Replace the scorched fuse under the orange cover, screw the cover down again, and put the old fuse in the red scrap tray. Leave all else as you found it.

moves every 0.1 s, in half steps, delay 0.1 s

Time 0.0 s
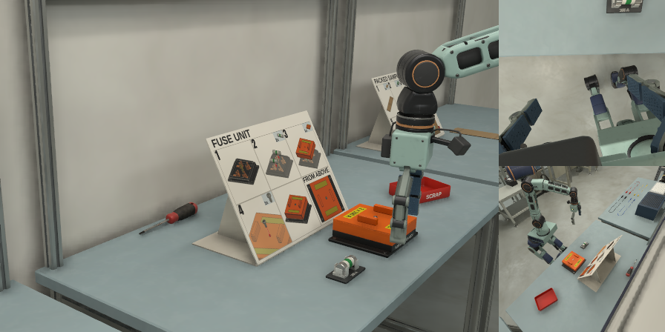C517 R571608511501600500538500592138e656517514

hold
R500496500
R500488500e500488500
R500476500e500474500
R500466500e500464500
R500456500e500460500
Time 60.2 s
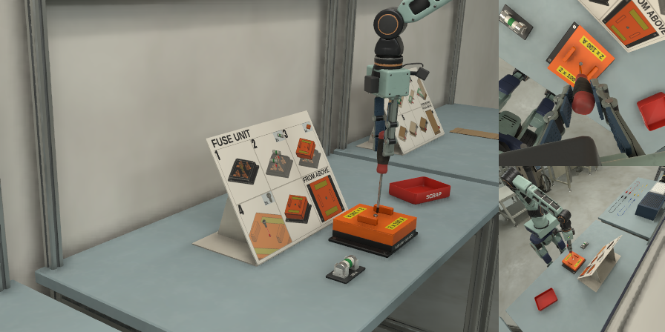C517 R579594608504600502477499597032e645481572

R500500498500616502500
R498498498498614502500
R496500500498614500500
R498500502500614500500e490498493
R498500500500616500500
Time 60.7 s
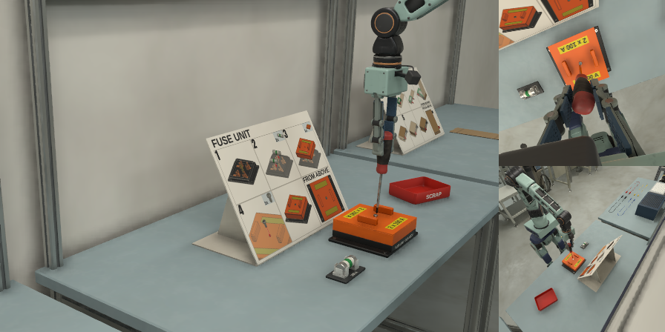C517 R579594608504600497575499566032e641481569

R500500500500614502500
R498500502500614502500
R498500502500614500500
R498500502500612500500
R500504502500614500500
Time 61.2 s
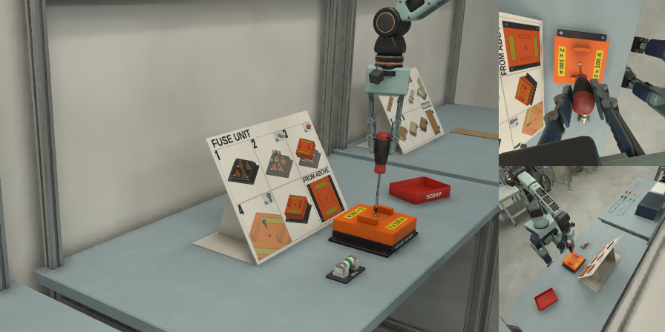C517 R578595608500600495593499463032e638479565

R500508502500606502500e497498492
R500516500500564502500
R502520500500514500500
R500516500500454500500
R500516498500406498500
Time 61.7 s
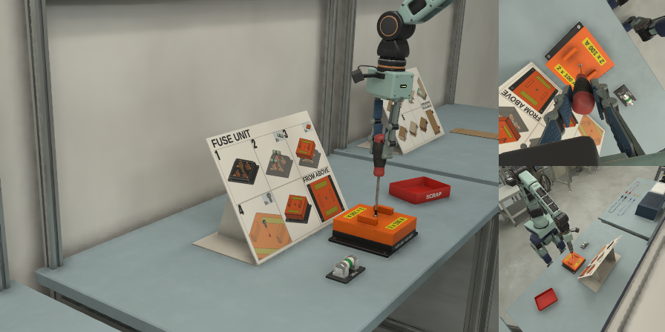C517 R578596608497600497547499412032e637479563

R500516498500384498500
R502516498500380500500
R502516496500378500500e510510529
R502516498500380498500
R502516498498380498500
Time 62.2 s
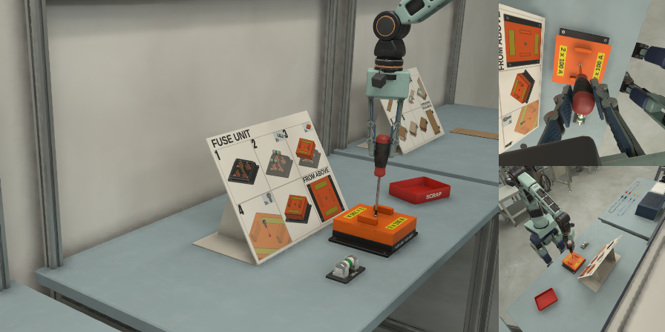C517 R579596608501600497600499493032e639480567

R504516498498380498500
R504516498498380498500
R504516500498382498500e518512529
R504516500498380498500
R504516500498380498500
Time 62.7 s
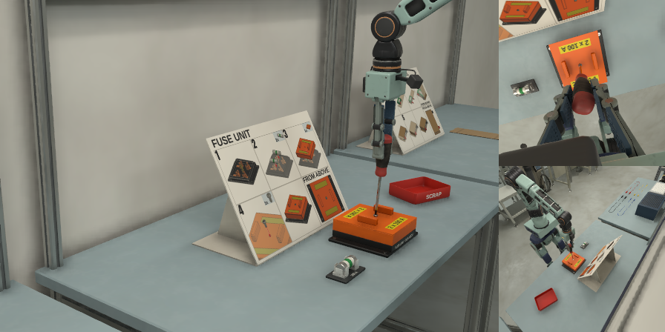C517 R579596608504600501550497587032e642481572

R502516500498378498500
R502516502498380498500e526516534
R502518502498380498500e529520538
R502516502498380498500e531522540
R502516502500382498500e533524542
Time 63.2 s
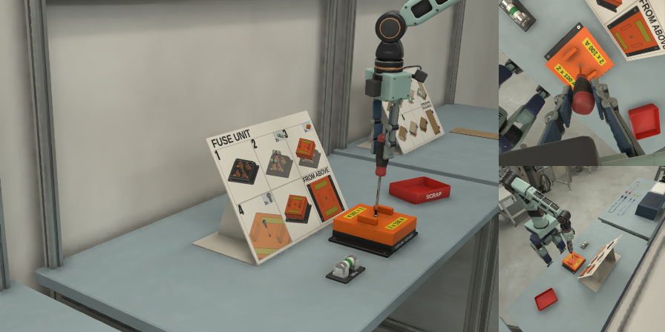C517 R579596608502600504443498582032e649484577

R500516502500380498500
R500516502498378498500
R500516502498382500500
R500516500498382500500
R498516500500388500500e536554559
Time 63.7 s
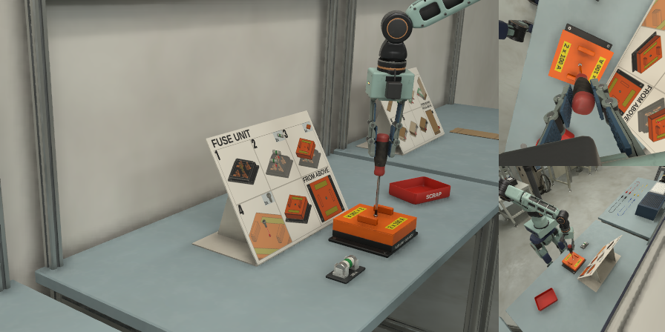C517 R579596609498600505401499486032e658490588

R498516500498430500500e523540542
R500516502498474500500
hold
hold
R502512500
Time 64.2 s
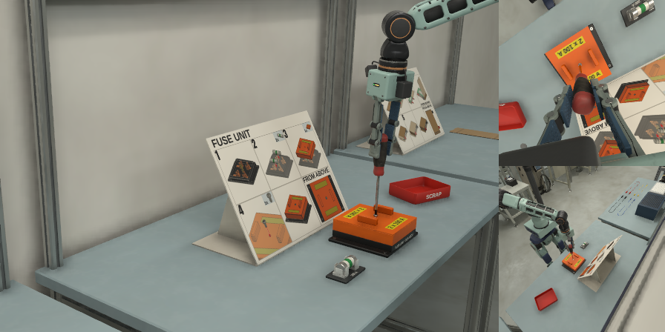C517 R579596609497600504422500438032e663497595

R502508500
R500504500
R500498498
R498488498498500500500
R496476494498508500500
